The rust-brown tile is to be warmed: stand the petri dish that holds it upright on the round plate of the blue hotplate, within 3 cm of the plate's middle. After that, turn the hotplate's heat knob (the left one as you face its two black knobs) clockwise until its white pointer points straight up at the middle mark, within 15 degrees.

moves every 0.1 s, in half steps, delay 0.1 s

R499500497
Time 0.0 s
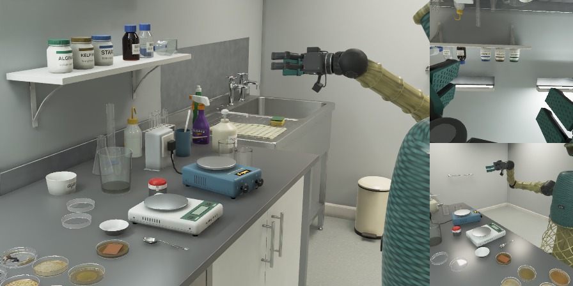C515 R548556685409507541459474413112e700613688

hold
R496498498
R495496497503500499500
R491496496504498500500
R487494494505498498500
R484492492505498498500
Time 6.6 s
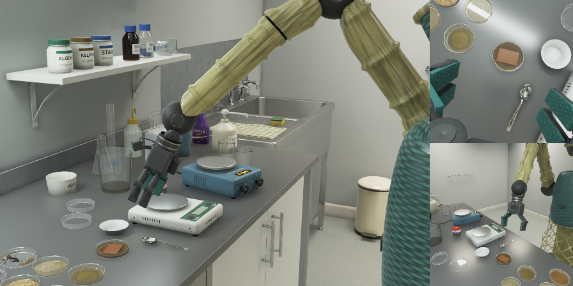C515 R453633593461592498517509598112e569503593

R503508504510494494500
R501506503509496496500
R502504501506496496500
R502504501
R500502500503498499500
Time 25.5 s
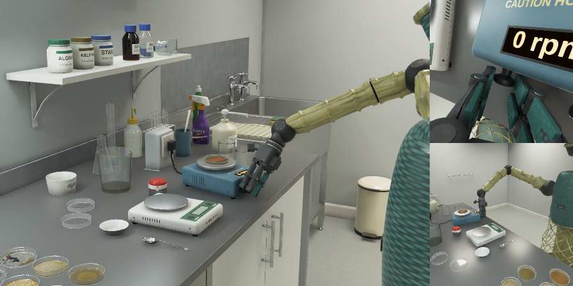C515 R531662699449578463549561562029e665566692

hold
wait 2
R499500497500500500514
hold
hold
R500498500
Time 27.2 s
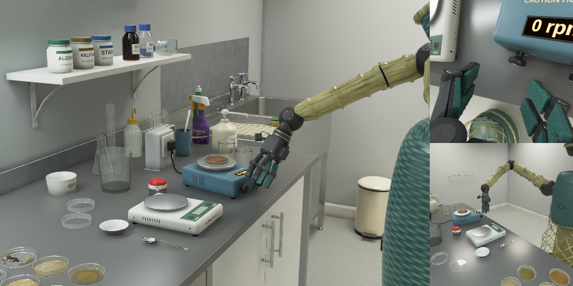C515 R537652694453585475554550568084e670551686

R513454469529502486522
R516462477526502488500
R515470483521502488500
R513482493515502492500
R508490497509502496500
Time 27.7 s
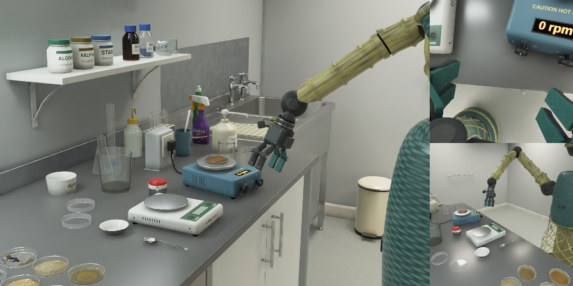C515 R541641688463593498560526576111e660521667

R504494497504500497500
hold
hold
hold
R499500497
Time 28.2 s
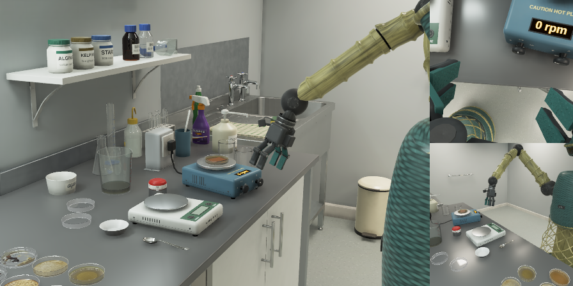C515 R542640688464593500561523576111e657516662

hold
hold
R499500497
hold
hold
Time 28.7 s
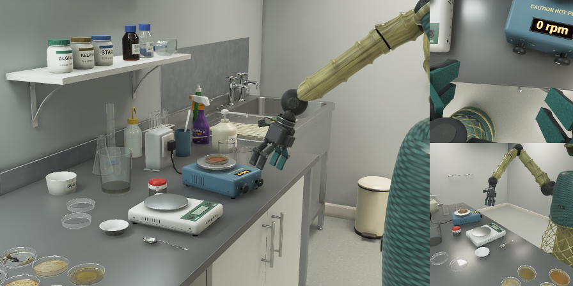C515 R542640687464593500561523576111e657516662

hold
hold
hold
hold
hold
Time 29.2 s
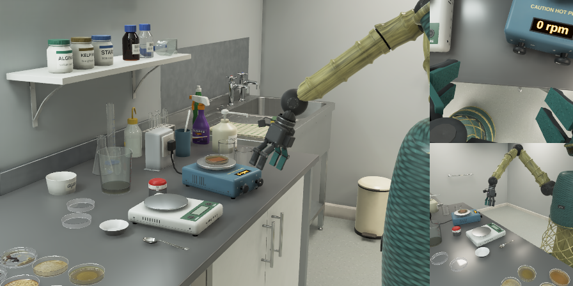C515 R542640687464593500561523576111e657515662

hold
hold
hold
hold
hold
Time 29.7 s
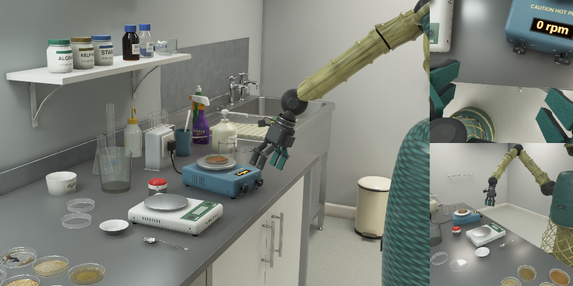C515 R542640687464593500561523576111e657516662

done
